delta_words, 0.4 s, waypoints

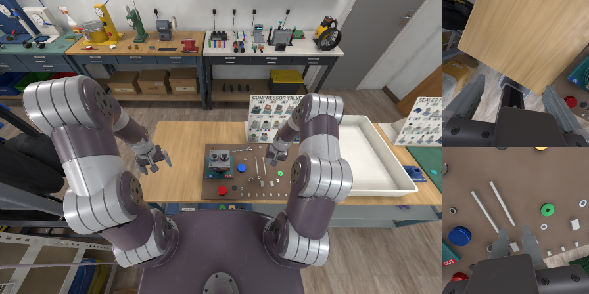R 267 749 421, -1 100 0, 97 1 -26, 23. L -281 639 337, 0 100 1, 93 0 37, 94. Base. Head 0 55. Camera 854, 0 82 57, 100 0 0

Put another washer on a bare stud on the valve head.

R right 148 down 51 near 41 cw 19 L right 1 B500500500 E500500
